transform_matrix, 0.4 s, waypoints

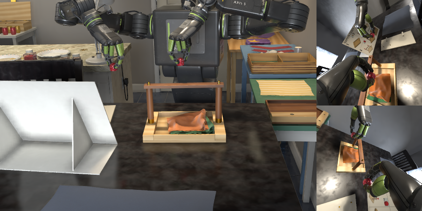R 475 -175 1150, 0 0 -100, 37 93 0, 16, tips 15 30 124, 24 59 125, 5 63 125, -10 43 56, -22 42 51. L 390 40 1150, 0 -1 -100, -71 70 -1, 16, tips 15 -32 124, 24 -62 125, 6 -64 125, -10 -43 56, -22 -42 51. Base. Camera 1694 336 1482, -90 -26 -35, -27 96 -4
right matrix: -0.929 0.370 0.000 0.475 0.370 0.929 0.002 -0.175 0.000 0.002 -1.000 1.150; gripper: 0.016; thumb: 0.015 0.030 0.124; index: 0.024 0.059 0.125; middle: 0.005 0.063 0.125; ring: -0.010 0.043 0.056; little: -0.022 0.042 0.051
left matrix: -0.705 -0.709 0.004 0.390 -0.709 0.705 -0.006 0.040 0.001 -0.007 -1.000 1.150; gripper: 0.016; thumb: 0.015 -0.032 0.124; index: 0.024 -0.062 0.125; middle: 0.006 -0.064 0.125; ring: -0.010 -0.043 0.056; little: -0.022 -0.042 0.051
base: 0.000 0.000 0.000

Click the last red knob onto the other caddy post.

right matrix: -0.929 0.371 0.008 0.483 0.371 0.929 0.002 -0.089 -0.007 0.005 -1.000 1.140; gripper: 0.001; thumb: 0.016 0.048 0.118; index: 0.023 0.052 0.123; middle: 0.005 0.052 0.120; ring: -0.010 0.044 0.055; little: -0.021 0.041 0.051
left matrix: -0.728 -0.685 0.002 0.431 -0.685 0.728 -0.003 0.132 0.001 -0.004 -1.000 1.139; gripper: 0.001; thumb: 0.016 -0.052 0.117; index: 0.022 -0.053 0.122; middle: 0.006 -0.053 0.120
base: 0.001 0.000 0.000
